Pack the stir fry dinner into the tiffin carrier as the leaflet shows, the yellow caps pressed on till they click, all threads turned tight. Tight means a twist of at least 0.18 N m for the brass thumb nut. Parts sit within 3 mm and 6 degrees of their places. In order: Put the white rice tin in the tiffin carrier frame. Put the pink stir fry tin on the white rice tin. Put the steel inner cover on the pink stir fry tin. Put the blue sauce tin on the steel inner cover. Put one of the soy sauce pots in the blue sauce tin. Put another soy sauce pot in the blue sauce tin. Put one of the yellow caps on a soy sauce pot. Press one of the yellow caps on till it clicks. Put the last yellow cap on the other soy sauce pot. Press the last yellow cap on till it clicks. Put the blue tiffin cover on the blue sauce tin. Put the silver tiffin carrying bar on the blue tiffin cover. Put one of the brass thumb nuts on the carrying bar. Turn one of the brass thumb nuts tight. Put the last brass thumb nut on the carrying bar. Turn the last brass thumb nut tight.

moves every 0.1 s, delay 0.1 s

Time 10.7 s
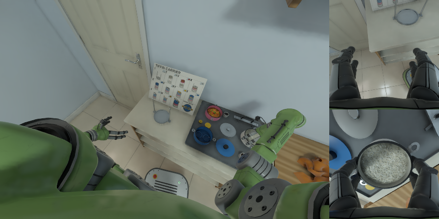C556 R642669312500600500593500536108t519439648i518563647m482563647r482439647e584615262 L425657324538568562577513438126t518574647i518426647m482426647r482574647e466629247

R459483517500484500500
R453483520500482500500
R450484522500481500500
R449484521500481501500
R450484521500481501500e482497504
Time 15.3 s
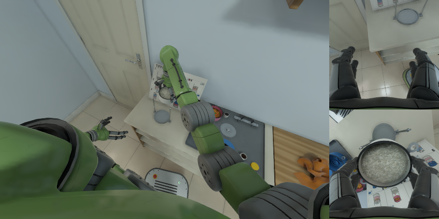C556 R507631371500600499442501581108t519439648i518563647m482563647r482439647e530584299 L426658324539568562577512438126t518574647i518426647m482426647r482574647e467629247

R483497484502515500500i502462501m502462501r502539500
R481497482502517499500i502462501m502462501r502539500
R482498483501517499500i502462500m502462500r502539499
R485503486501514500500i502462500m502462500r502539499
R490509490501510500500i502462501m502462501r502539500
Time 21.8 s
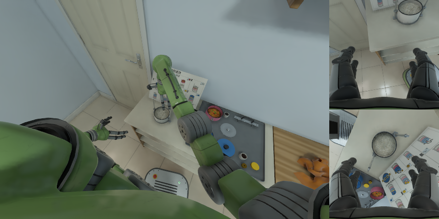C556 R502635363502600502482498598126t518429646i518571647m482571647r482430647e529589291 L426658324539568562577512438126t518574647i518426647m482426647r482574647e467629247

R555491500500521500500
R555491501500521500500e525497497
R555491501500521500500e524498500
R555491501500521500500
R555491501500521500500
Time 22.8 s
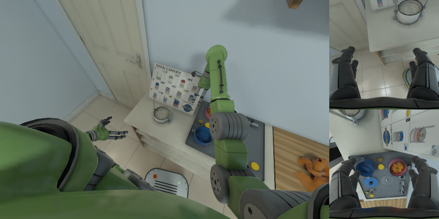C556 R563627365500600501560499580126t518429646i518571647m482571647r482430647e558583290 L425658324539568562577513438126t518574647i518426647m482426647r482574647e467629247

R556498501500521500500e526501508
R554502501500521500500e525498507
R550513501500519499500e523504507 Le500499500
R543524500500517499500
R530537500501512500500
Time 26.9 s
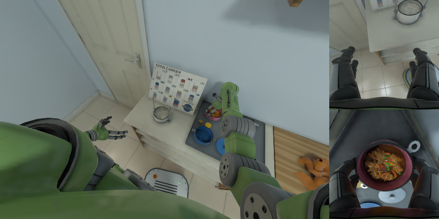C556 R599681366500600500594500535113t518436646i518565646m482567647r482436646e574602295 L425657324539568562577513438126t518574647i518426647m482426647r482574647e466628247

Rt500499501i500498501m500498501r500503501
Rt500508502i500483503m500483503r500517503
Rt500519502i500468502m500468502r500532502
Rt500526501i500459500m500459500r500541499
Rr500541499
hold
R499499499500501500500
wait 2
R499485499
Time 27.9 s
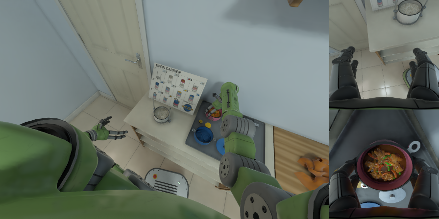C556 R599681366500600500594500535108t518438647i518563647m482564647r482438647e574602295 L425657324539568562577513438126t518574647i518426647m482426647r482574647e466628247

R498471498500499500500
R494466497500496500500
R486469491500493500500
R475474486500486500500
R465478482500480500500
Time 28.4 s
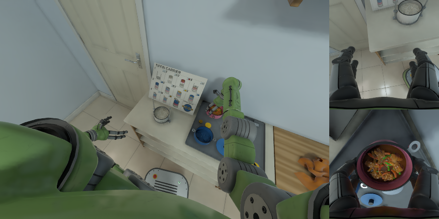C556 R594668364500600500590500543108t518438647i518563647m482564647r482438647e569600289 L425657323539568562577513438126t518574647i518426647m482426647r482574647e466628247

R459480482500477500500e479508480
R456479483499475500500
R455479486499474500500
R456479489499475501500
R456480492499475501500
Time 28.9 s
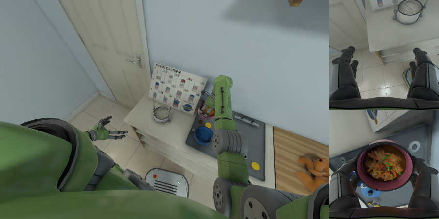C556 R574659356501600500567499575108t518438647i518563647m482564647r482438647e560602280 L425657324539568562577513438126t518574647i518426647m482426647r482574647e467628247

R456479495499474501500
R456479498499474501500
R456479500500475500500
R456479504500475500500
R456479507500475501500
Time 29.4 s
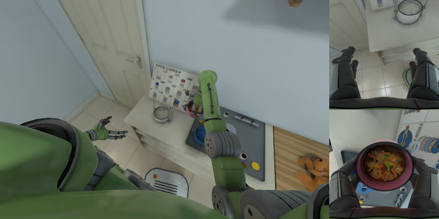C556 R551649354501600500525500597108t518438647i518563647m482564647r482438647e551599278 L425657324539568562577513438126t518574647i518426647m482426647r482574647e467628247

R457480509499475501500e483489516
R458480511500475500500e482490518 Le499501500
R460481513500477500500
R464482514500479501500
R468484514500482501500
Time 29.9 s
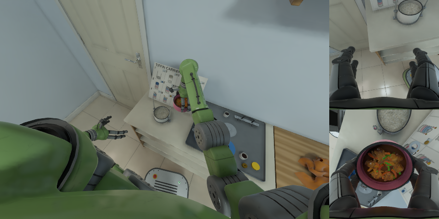C556 R528639360501600499479501598108t518438647i518563647m482564647r482438647e541592286 L425656324539568562577512438126t518574647i518426647m482426647r482574647e467628247

R472486514501484501500
R473486515501484500500
R474486515501484500500
R480488512501488501500
R487492508501492501500
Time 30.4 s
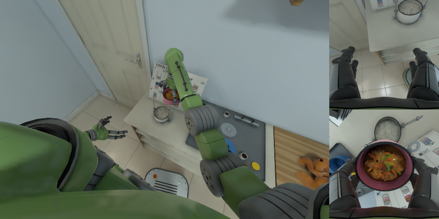C556 R512632369501600499448502586108t518438647i518563647m482564647r482438647e533584297 L426656324539568562577512438126t518574647i518426647m482426647r482574647e467628247

R494495504501496500500
hold
hold
hold
hold
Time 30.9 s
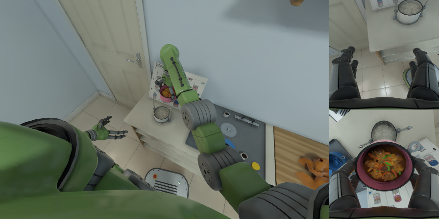C556 R508630371501600500442501581108t518438647i518563647m482564647r482438647e530581299 L426656324539568562577512438126t518574647i518426647m482426647r482574647e467628247

hold
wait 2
R502498498
hold
R502498498
hold
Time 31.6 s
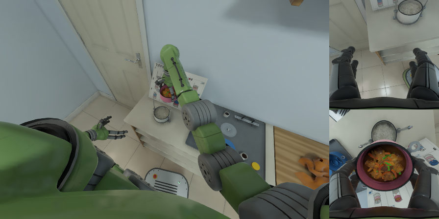C556 R508630371501600500442501582108t518438647i518563647m482564647r482438647e531581299 L426656324539568562577512438126t518574647i518426647m482426647r482574647e467628247

hold
R493498492500507501500
R484499486500515501500
R481499483501518500500
R481499484501519500500e492503491 Le499499500
R483501485500518500500
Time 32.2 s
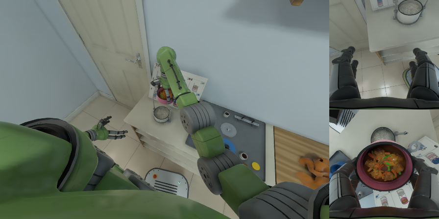C556 R502631366501600500461500592108t518438647i518563647m482564647r482438647e528582294 L426656324539568562577512438126t518574647i518426647m482426647r482574647e467628247

R486504488500516500500
R491511491500510500500e496510496 Le500499500
R495519494
R498522497500501501500
R500520498
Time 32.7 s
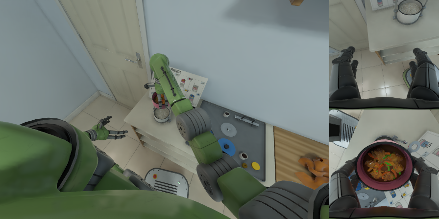C556 R496636362501600500480500598108t518438647i518563647m482564647r482438647e526586292 L426656324539568562577512438126t518574647i518426647m482426647r482574647e467627247

R501516498
R501511498
R501509498
R501509499i501460500m501460500r501540499
R500509499i501460500m501460500r501540499
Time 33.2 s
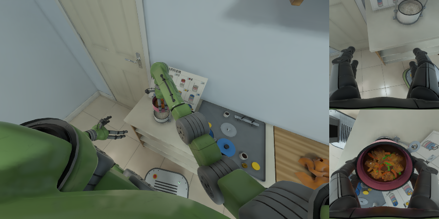C556 R496645362500600500480500598108t518438647i518563647m482564647r482438647e526592291 L426656324539568562577512438126t518574647i518426647m482426647r482574647e467627247

R500509499i501460500m501460500r501540499
R501510498i501460500m501460500r501540499
R501512499i501460500m501460500r501540499
R501521498i501460500m501460500r501540499
R500529498i501460500m501460500r501540499
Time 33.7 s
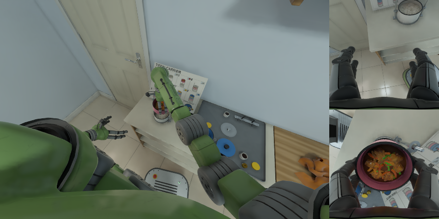C556 R495653362500600500480500598108t518438647i518563647m482564647r482438647e526596291 L426656324539568562577512438126t518574647i518426647m482426647r482574647e467627247

R500529498i501460500m501460500r501540499
R500523499i501460500m501460500r501540499
R501515499i501460500m501460500r501540499
R501509498i501460500m501460500r501540499
R501506498i501460500m501460500r501540499
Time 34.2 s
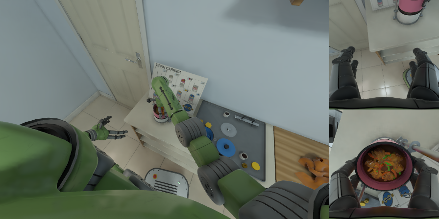C556 R495666362500600500480500598108t518438647i518563647m482564647r482438647e526601291 L426656324539568562577512438126t518574647i518426647m482426647r482574647e467627247

R501505498i501460500m501460500r501540499
R500502499i501460500m501460500r501540499
Ri501460500m501460500r501540499
Ri502461500m502460500r501540499
Ri502461500m502460500r502540499
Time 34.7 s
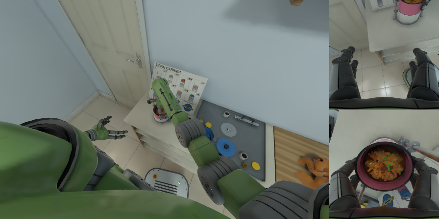C556 R495669362500600500480500598110t518437647i518564647m482564647r482437647e526602291 L426656324539568562577512438126t518574647i518426647m482426647r482574647e467627247

Ri502461500m502460500r502540499
Ri502461500m502460500r502540499
R501500499t499518502i501470502m501470502r501531501
Rt500506501i500490502m500490502r500510502
Rt500499500i500501500m500501500r500499500
Rt500499500i500501500m500501500r500499500
Rt500499500i500501500m500501500r500499500
Rt500498500i500502500m500502500r500498500
Rt500494500i500505500m500505500r500494500
Rt500494500i500506500m500506500r500494500
Ri500503500m500503500
R500499498
R500497498m500499500
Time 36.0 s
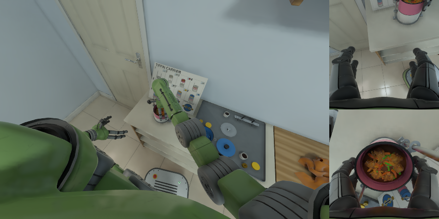C556 R495669362500600500480500598126t518429647i518571647m482572647r482429646e526602291 L426656324539568562577512438126t518574647i518426647m482426647r482574647e467627247

R501488499
R501476499t500504500i500498500m500498500r500504500
R501465499t500509500i500492500m500493500r500509500
R501458498t500511500i500489500m500489500r500513500
R501455499t500509500i500489500m500489500r500512500e499479502
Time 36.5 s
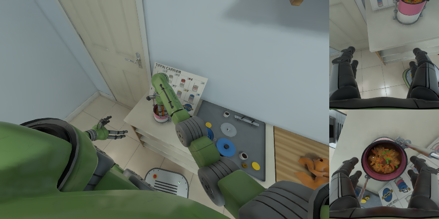C556 R495655362500600501480499598109t518438647i518563647m482564647r482438647e526596291 L426656324539568562577512438126t518574647i518426647m482426647r482574647e467627247

R501457499t500506500i500489500m500489500r500512500e498480505
R501462499t500505500i500489500m500489500r500512501 Le499501500
R501469499t500505500i500489500m500489500r500512500
R501476499t500506500i500489500m500489500r500512500
R501484499t500508500i500489500m500489500r500511500
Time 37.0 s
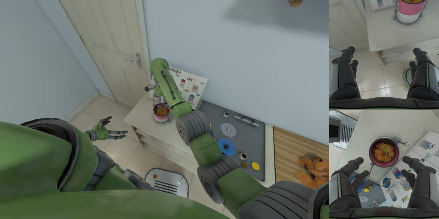C556 R495637362500600501480499598083t518447647i518546647m482547647r482456647e526588292 L426657324539568562577512438126t518574647i518426647m482426647r482574647e467628247

R501492498t500509500i500489500m500489500r500512500
Rt500509500i500488500m500489500r500512500
Rt500509500i500488500m500488500r500511500
Rt500509500i500494500m500489500r500505500
Rt500512500i500494500m500494500r500504500
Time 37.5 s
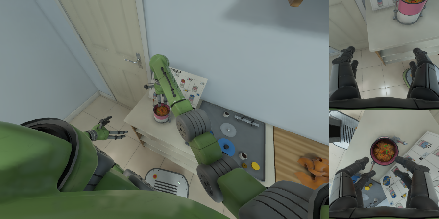C556 R495635362500600500480500598053t518462647i518530647m482530647r482472647e526586292 L426657324539568562577512438126t518574647i518426647m482426647r482574647e467628247

Rt500512500m500496500
Rt500508498i500485496m500487496r500513496
Rt500502500i500498500m500499500r500501500
R502498499t500501500m500502500
R511491501500500499500
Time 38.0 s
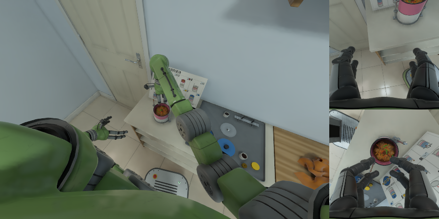C556 R496635362500600500480500598035t518472647i518524646m482524646r482477646e526586292 L426657324539568562577512438126t518574647i518426647m482426647r482574647e467628247

R523485504501499497500i500503500
R537487506501499496500
R549493506501499495500r500499500
R555497504502499495500
R556499502502499495500
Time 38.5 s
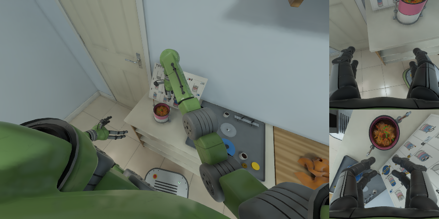C556 R513630365506600502478499598037t518473647i518526646m482526646r482474647e532585292 L426657324539568562577512438126t518574647i518426647m482426647r482574647e467628247

R555502499501498494500e520514496 Le500499500
R554505497501498494500e519517495
R554510495501499494500
R553514493501499494500
R551519490501499494500
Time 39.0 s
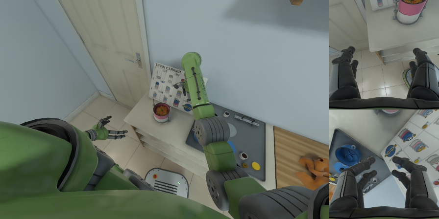C556 R546634364517598505475499597037t518473647i518526646m482526646r482474647e545594287 L425656324539568562577512438126t518574647i518426647m482426647r482574647e467627247

R550522488502499494500
R549523486502499494500
R547523484501499495500
R547524482501499495500
R546524481501499495500
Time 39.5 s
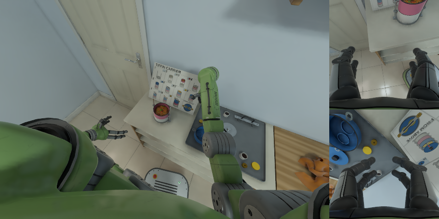C556 R573647357526596508473499596037t518473647i518526646m482526646r482474647e554608278 L425656324539568562577512438126t518574647i518426647m482426647r482574647e467627247

R545523479501499494500
R545523478501499494500
R545522476501499495500
R544522474501499495500
R542521473501499495500
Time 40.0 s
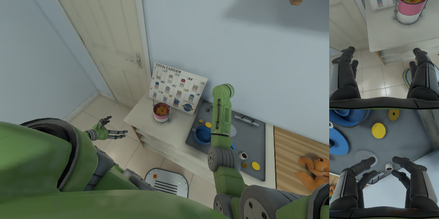C556 R597659345534594510471500596037t518473647i518526646m482526646r482474647e559619266 L425656324539568562577512438126t518574647i518426647m482426647r482574647e467627247

R540521473501499495500
R536518475501499495500
R530515478501499496500
R521511484501500497500
R513506489
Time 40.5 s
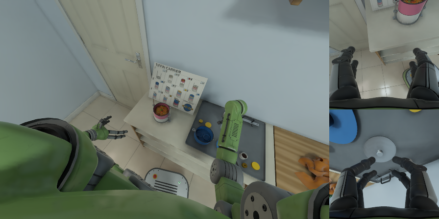C556 R615668334540591513469500595037t518473647i518526646m482526646r482474647e561626256 L425656324539568562577513438126t518574647i518426647m482426647r482574647e466627247

R506503494
hold
hold
hold
hold
hold
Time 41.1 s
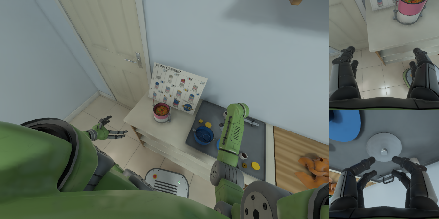C556 R617669332541591512470500595037t518473647i518526646m482526646r482474647e561627255 L425656324539568562577513438126t518574647i518426647m482426647r482574647e466627247

hold
R499499500
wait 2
R499499499
hold
R501501499e500495499 Le501494500
R506511501
R510522502
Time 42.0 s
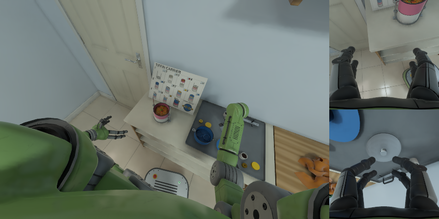C556 R617670332541591512470500595037t518473647i518526646m482526646r482474647e561627255 L425657324539568562577513438126t518574647i518426647m482426647r482574647e467627247

R511526502
R510522502501499500500
R508516501
R505510500
R502504500
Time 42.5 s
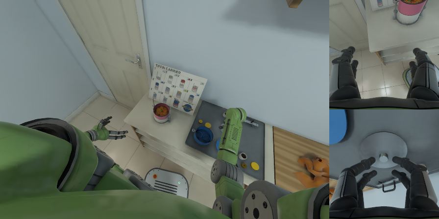C556 R622683334540591513469500595037t518473647i518526646m482526646r482474647e563629256 L425657324539568562577513438126t518574647i518426647m482426647r482574647e467627247

hold
hold
Rt500503500i500498500m500498500r500503500
Rt500508500i500492500m500492500r500509500
Rt500512500i500489500m500488500r500512500
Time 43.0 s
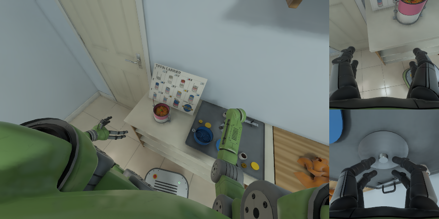C556 R623683334540591513469500595035t518475647i518525646m482525646r482475647e564629257 L425658324539568562577513438126t518574647i518426647m482426647r482574647e467627247

Rt500503500i500498500m500498500r500502500
Rt500508498i500490497m500489497r500511496
Rt500513495i500482493m500482493r500518492
Rt500517493i500477490m500477490r500523489
Ri500479491m500485493r500516493
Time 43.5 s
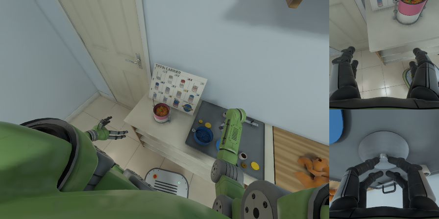C556 R623684334540591513469500595016t518483646i518516645m482506642r482495642e564629257 L425657324539568562577513438126t518574647i518426647m482426647r482574647e467627247

Rt500517493i500478491m500488494r500513495
hold
hold
Ri500478490r500512494
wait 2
R500486499
R499473500
R494467504t501515494i500480491m500489495r500510495
R486469509500499500500t501517493i500477490m500487494r500512494
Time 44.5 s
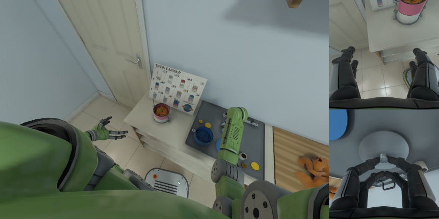C556 R622678334540591513469500595016t518484646i518516645m482507642r482496642e563628257 L425657324539568562577513438126t518574647i518426647m482426647r482574647e467627247

R475472516499497501500
R467475522499495501500
R461476525499494501500
R459475525499494502500
R457474524499494502500
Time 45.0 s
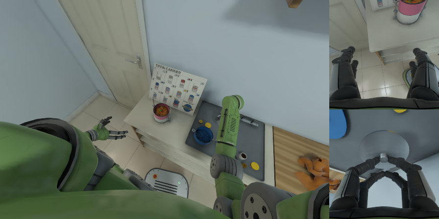C556 R608664344539591515463501593016t519484646i518516646m482507643r482496642e561623262 L425657324539568562577513438126t518574647i518426647m482426647r482574647e467627247

R456474523499494502500
R456474521499494502500
R456473520499493501500
R455473518499493501500
R455472517499494502500t499514495i500480492m500490496r500509496
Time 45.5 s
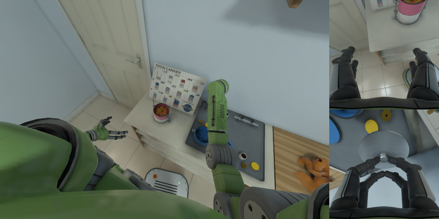C556 R585650356535592517452502588016t519484646i518516646m482507643r482496642e556615272 L425657324539568562577513438126t518574647i518426647m482426647r482574647e467627247

R454473515499494502500t499515493i501478490m500488494r500511494
R454473513500493501500t499516493i501477490m500487494r500512494
R454472511500493501500t500511496i501484494m500494497r500505498e483483514
R453473510499493502500t500509497i501486495m500496499r500503499e482483515
R451476508499493502500t500508497i501488496m500498499r500501499
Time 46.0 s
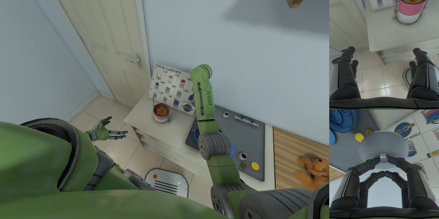C556 R557634365531593521440502580016t518484646i518516646m482507643r482495643e545603282 L425658324539568562577513438126t518574647i518426647m482426647r482574647e467627247

R450480506500493501500i501489496m500498499
R448485504500493501500t500510496i501486495m500495498r500504498
R447489502500492502500t500512495i501483493m500493496r500507497
R446494499500492502500t500514494i501481492m500491495r500509496
R446498497500492501500t500512495i501483493m500494497r500507497
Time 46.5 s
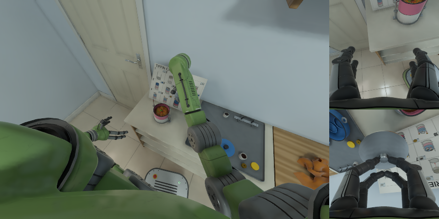C556 R531626368526594523431501572017t518484646i518516646m482507643r482494643e536596285 L426658324539568562577512438126t518574647i518426647m482426647r482574647e467627247

R446502495500492501500t500510496i501486494m500496498r500504498
R449506493500493501500t500511495i501483493m500494497r500506497
R457519492500494501500t500510496i501486494m500496498r500504498
R467531492500495501500t500511495i501483493m500493497r500506497
R480540494501496501500t500513495i501481492m500491496r500508496e494524495 Le500499500
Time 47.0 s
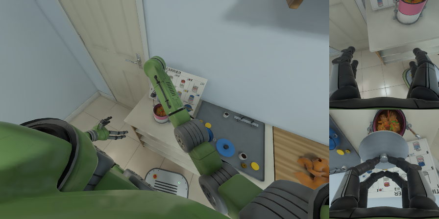C556 R501632366522594526421501562016t518484646i518516646m482507643r482495642e523596284 L426658324539568562577512438126t518574647i518426647m482426647r482574647e468627247

R491544497501498501500t500515494i501479491m500489495r500511495
R499543498t500517493i501476489m500487494r500513494
R501538499
R501529499t500516493
R501519498
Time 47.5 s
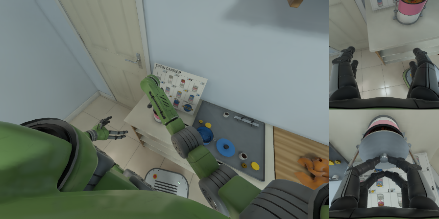C556 R497654365521594527420501560016t518484646i518516646m482507643r482496642e523606282 L426657324539568562577512438126t518574647i518426647m482426647r482574647e467626247

R501508498
Rt500511495i501483493m500494497r500505497
R501499499t500506498i501490496m500499500r500499500
hold
Rm500499500r500501500
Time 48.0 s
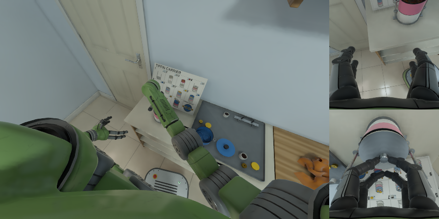C556 R497657365521594527420500560017t518484646i518516646m482507643r482494643e523607282 L426657324539568562577512438126t518574647i518426647m482426647r482574647e467626247

Rt500508497
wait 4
R502499499
hold
hold
hold
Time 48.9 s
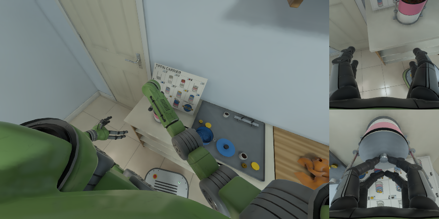C556 R497657365521594527420500560017t518483647i518516646m482508644r482494643e523607282 L426657324539568562577512438126t518574647i518426647m482426647r482574647e467626247

R502500500499500502500
R503502501498500503500
R503503500498500502500
R502502499
R502501500
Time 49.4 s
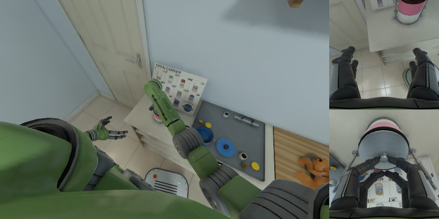C556 R498659366518595525420500560017t518483647i518516646m482508644r482494643e524607283 L426657324539568562577512438126t518574647i518426647m482426647r482574647e467626247

R503500501
R502500501
R501501499
R501503499
R501504499
